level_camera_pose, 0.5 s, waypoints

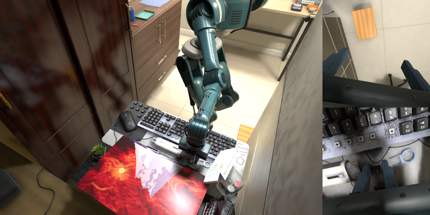R 125 735 412, 2 100 5, 88 1 -47, 24. L 818 565 992, 0 100 0, 74 0 67, 110. Base. Camera 753, 0 72 69, 100 0 0
R531684353502600505588501453024 L705641498500600500574500567110 B500500500

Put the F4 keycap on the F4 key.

R532680352510599508562500422024
